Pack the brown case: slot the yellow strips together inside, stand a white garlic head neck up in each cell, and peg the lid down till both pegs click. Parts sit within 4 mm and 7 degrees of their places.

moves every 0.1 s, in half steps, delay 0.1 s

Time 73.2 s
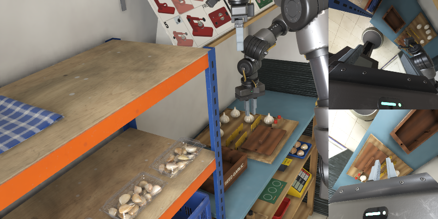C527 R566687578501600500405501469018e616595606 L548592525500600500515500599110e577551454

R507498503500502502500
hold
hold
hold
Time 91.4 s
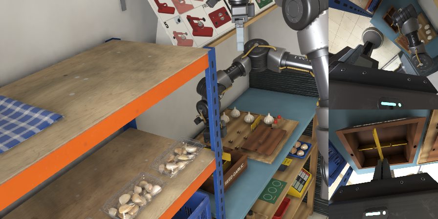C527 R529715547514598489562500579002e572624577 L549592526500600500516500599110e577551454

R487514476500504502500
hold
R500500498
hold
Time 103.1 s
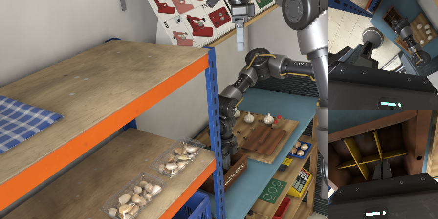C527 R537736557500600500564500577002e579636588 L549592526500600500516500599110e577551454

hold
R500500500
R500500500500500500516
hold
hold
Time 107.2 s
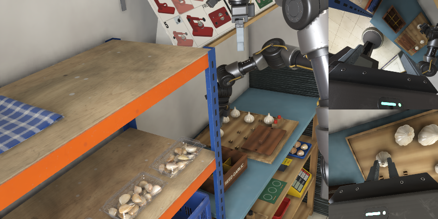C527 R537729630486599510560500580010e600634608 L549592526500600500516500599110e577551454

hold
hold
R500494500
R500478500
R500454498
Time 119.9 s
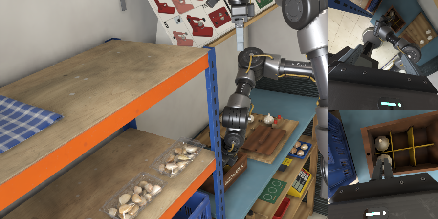C527 R524727536467591524559500581007e565628565 L549592525500600500516500599110e577551454

R500514500
hold
hold
R500500500500500500517
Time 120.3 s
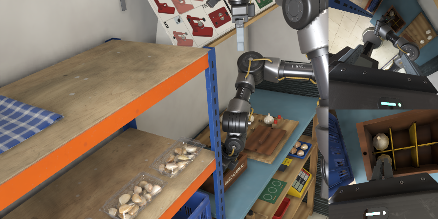C527 R524729536467591524559500581007e565630564 L549592525500600500516500599110e577551454

hold
hold
hold
R500496500
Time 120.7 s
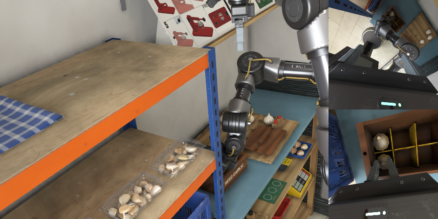C527 R524729536467591524559500581024e565630564 L549592525500600500516500599110e577551454

R500478500
R501458504e504462499
R505444524
R510442549
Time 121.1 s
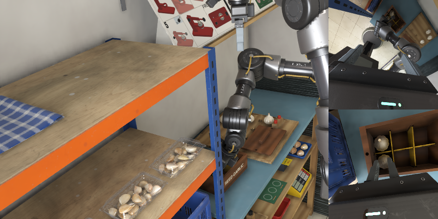C527 R524721539467591524559500581024e566624566 L549592525500600500516500599110e577551454

R517454582
R522472606500500498500
R525488622
R523496622497500496500
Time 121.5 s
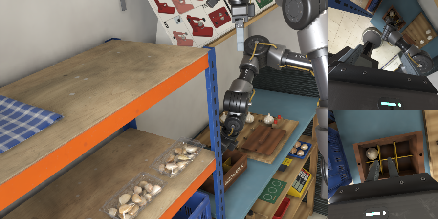C527 R528716556468591524559500581024e576618582 L549592526500600500516500599110e577551454

R525498622e574498591
R522498620e576496583
R525498622500500498500e576498574
R525500622e577500568
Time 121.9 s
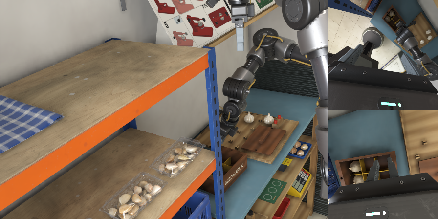C527 R533716582469592523559500581024e591618598 L549592525500600500516500599110e577551454

R525500622
R523500622e577516560
R524500620498500498500e577528556
R524500620
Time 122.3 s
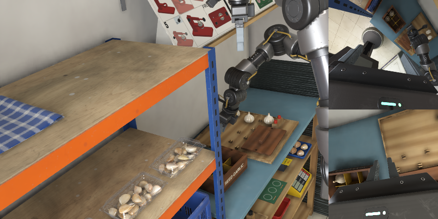C527 R538716605470593522559500581024e606621610 L549592526500600500516500599110e577551454

R525500622
R523498622500500498500
R522498620e548524525
R522498620e541524520
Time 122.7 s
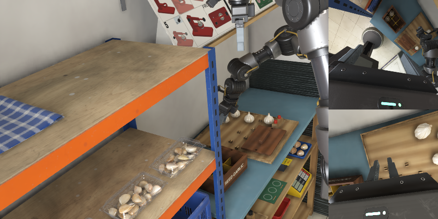C527 R541716626471593521559500581024e616624616 L549592526500600500516500599110e577551454

R527500621500502498500e529520514
R525500622e514514507
R524504618e505514503
R522510610500500500500e489516498
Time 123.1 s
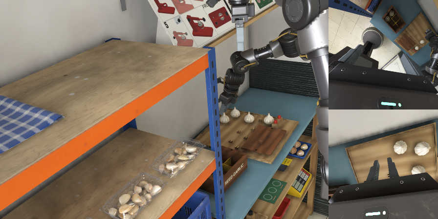C527 R546716649472594521559500580024e620628618 L549592526500600500516500599110e577551454

R518518586e483522495
R510520559e480524494
R504516528e494518499
R502506510
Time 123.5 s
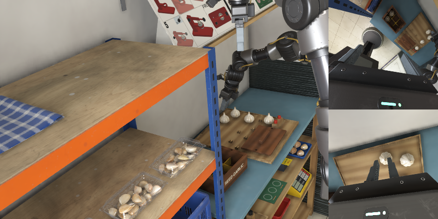C527 R549720662472594520559500581024e618632617 L549593526500600500516500599110e577551454

hold
hold
hold
hold
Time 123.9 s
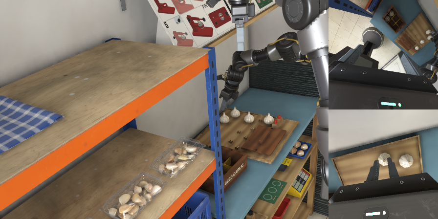C527 R549720662472594521559500581024e618632617 L549592525500600500516500599110e577551454

R498522500
R498540500
R500550500
R500540502
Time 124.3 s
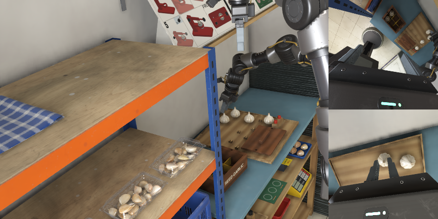C527 R549727662472594520559500581024e616636617 L549592526500600500516500599110e577551454

R500526500500500500500
hold
hold
R500498498500500500476
hold
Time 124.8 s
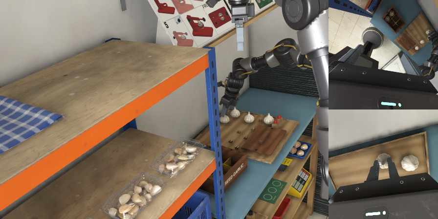C527 R549729662472594520559500581024e616638616 L549592525500600500516500599110e577551454

hold
hold
hold
hold
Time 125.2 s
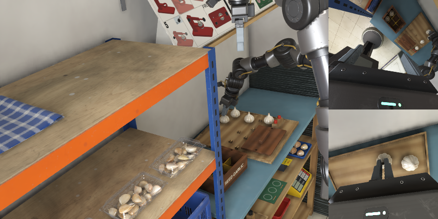C527 R549729662472594520559500581007e616638616 L549592526500600500516500599110e577551454

R500496500
R500478500
R500456500
R499428496
R497412486
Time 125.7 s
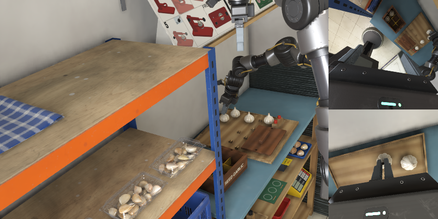C527 R549722662472594520559500581007e617633617 L549593526500600500516500599110e577551454

R490414461
R484430434
R475456405
R472476391
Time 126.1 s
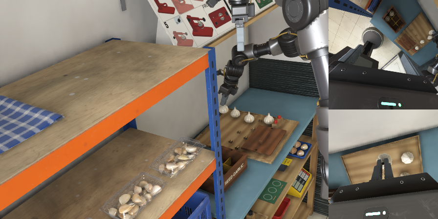C527 R547709654472594521559500580007e621624617 L549592526500600500516500599110e577551454

R468492382e482478489
R467496380
R469500378
R469500380
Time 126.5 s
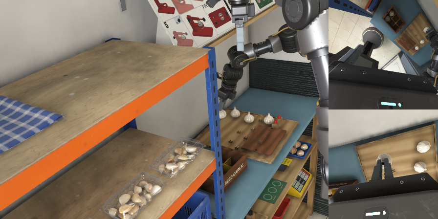C527 R541707632472594521559500580007e616620615 L549592526500600500516500599110e577551454

R469500380
R469500380
R470500382e439486463
R470500382e432488457
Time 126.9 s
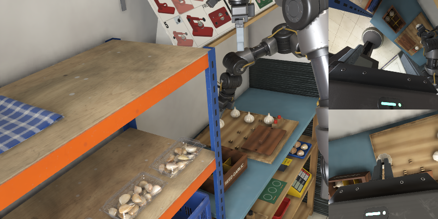C527 R534707606472594521559500580007e606619610 L549593526500600500516500599110e577551454

R470500382
R469500378
R469500380
R470500382
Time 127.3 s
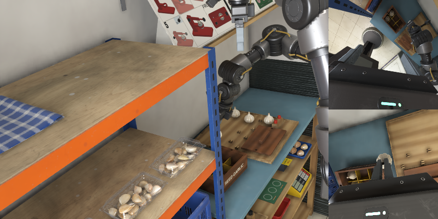C527 R529707586472594520559500580007e593618600 L549592525500600500516500599110e577551454

R470504382
R473508389e432500426
R478514413
R486518442
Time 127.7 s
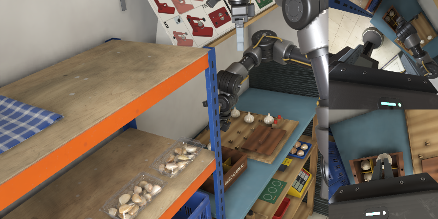C527 R523709562473594521559500580007e580618587 L549592525500600500516500599110e577551454

R492514471
hold
hold
hold
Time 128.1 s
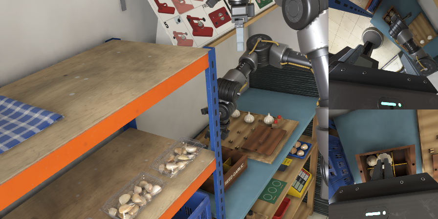C527 R522711558473594520559500580007e578620584 L549592526500600500516500599110e577551454

hold
hold
R500516500
R502534500
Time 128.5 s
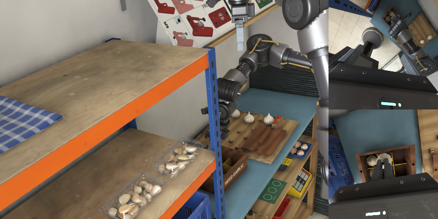C527 R522711558472594520559500580007e578620584 L549592525500600500516500599110e577551454

R502558500
R500568500
R500566500
R500556500
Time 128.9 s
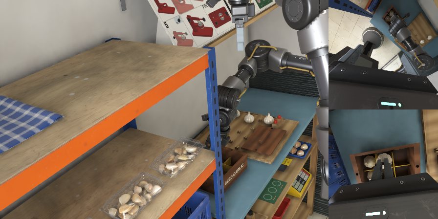C527 R522722558473594520559500580007e576629584 L549592526500600500516500599110e577551454

R502542498
R502528500
R500514500
hold
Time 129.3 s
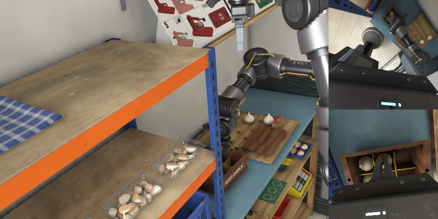C527 R522729558472594520559500580007e575634584 L549592525500600500516500599110e577551454

hold
hold
R500502500500500500517
hold
hold
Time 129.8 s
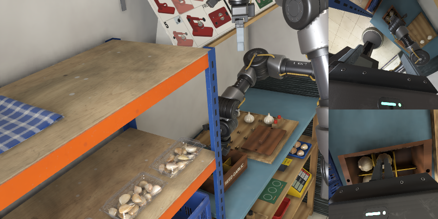C527 R522729558472594521559500580018e575634584 L549592525500600500516500599110e577551454

hold
hold
hold
R502496500
R502478500
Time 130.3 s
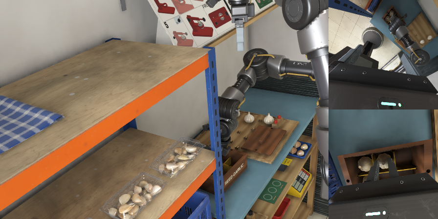C527 R522729558472594521559500580024e575634584 L549592525500600500516500599110e577551454

R503458504
R510444520500500498500e518452519
R522442540497500496500e534448536
R540454567497500495500
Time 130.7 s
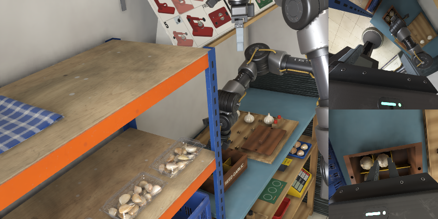C527 R524720562473594520559500581024e579626587 L549592525500600500516500599110e577551454

R555470589494500493500
R562486604494500491500
R563494608492500489500
R564500605492500489500
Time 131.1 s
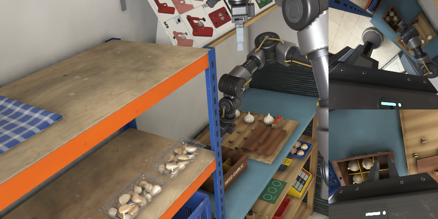C527 R535716580478596516559500581024e593623602 L549592526500600500516500599110e577551454

R562500604494500491500e581492557
R562500606494500491500e580496551
R562498604494500491500e576496544
R564500605494500489500
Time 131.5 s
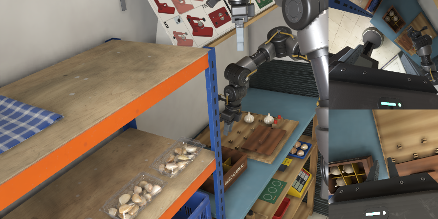C527 R547716600484598512559500581024e609622612 L549592525500600500516500599110e577551454

R562500606494500491500
R562500606494500491500
R562498604494502491500
R562498604494502491500
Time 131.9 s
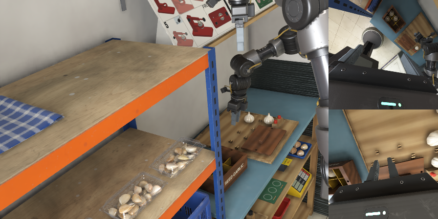C527 R561716623491599507559500580024e622623618 L549592526500600500516500599110e577551454

R562498604494500491500e535498511
R562500604494500491500
R562502604494500491500e518510507
R562506604494500491500e507520505
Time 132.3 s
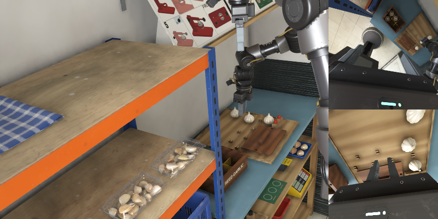C527 R573716643497600502559500580024e628624620 L549592525500600500516500599110e577551454

R558510594494500491500e490522500
R543516573
R528520549
R513516524
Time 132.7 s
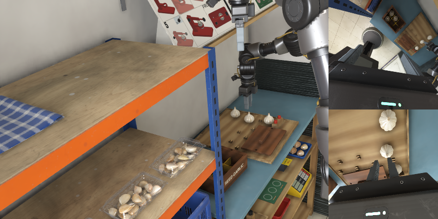C527 R580719656500600499559501581024e626628620 L549593526500600500516500599110e577551454

hold
R500500500
hold
hold
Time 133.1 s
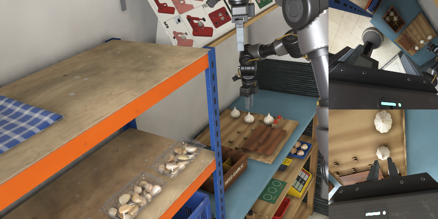C527 R581720657500600500559500580024e626629620 L549592525500600500516500599110e577551454

R498520500
R498540500e494536501
R500550500
R500542500
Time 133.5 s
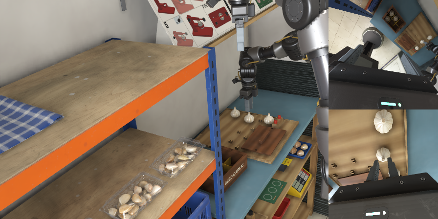C527 R581726657500600500559500580024e625634620 L549592525500600500516500599110e577551454

R500526500
hold
hold
R500498498500500500476
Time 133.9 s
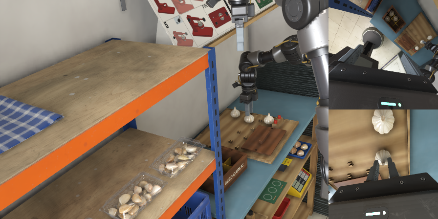C527 R581729657500600500559500580024e624636620 L549592526500600500516500599110e577551454

hold
R500500500
hold
hold
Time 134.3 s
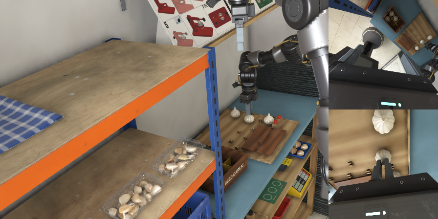C527 R581729657500600500559500580007e624636620 L549592526500600500516500599110e577551454

hold
R500496500
R500480500
R500458498
R499428496
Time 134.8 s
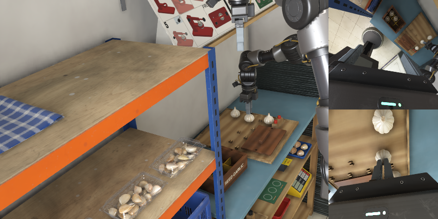C527 R581724657500600500559500580007e625634620 L549593526500600500516500599110e577551454

R496412489
R485412464
R475430436
R464456411
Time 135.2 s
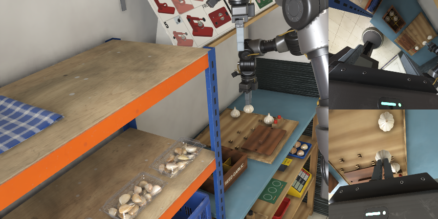C527 R578710651500600500559500580007e628624620 L549592526500600500516500599110e577551454

R457476399e497472495
R453490387e480474490
R452496385e471478488
R452500383
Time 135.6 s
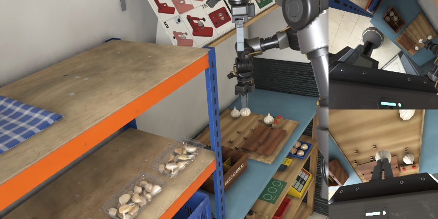C527 R568707628500600501559499580007e626620619 L549592526500600500516500599110e577551454

R452500385
R453500387e449484478
R453500387e441478471
R453500387
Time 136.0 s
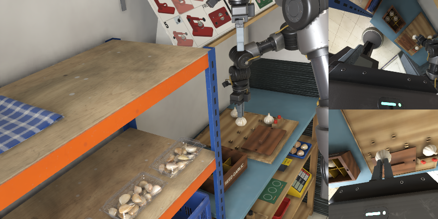C527 R560707609500600500559500580007e617617615 L549592526500600500516500599110e577551454

R452500385
R452500385
R452500385
R453500387
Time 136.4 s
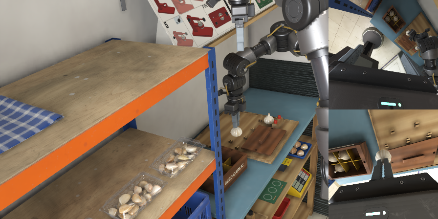C527 R550707585500600500559500580007e604617608 L549592526500600500516500599110e577551454

R455500387e423496444
R453500387e423484434
R453500387500500500500e424478426
R453502391e427488423
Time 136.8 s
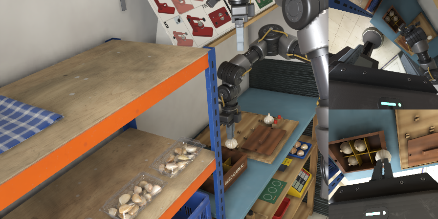C527 R542708566500600500559500580007e589615596 L549593526500600500516500599110e577551454

R456506395
R467514419
R479518445
R489514474
